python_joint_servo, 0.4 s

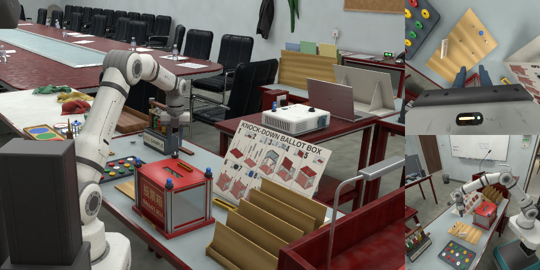R joints 21 34 81 0 65 -24, 624 -219 176, -1 0 -100, 4 -100 0, 30. Torso joints 447. Base. Camera -964 -350 755, 95 1 -32, 2 -100 2
arm.servo_j([0.370, 0.598, 1.422, 0.002, 1.128, -0.411])
arm.gripper.move(0.030)
torso.move(0.447)
base.move(0.000, 0.000, 0.000)

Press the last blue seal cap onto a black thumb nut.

arm.servo_j([0.378, 0.848, 1.152, -0.004, 1.142, -0.645])
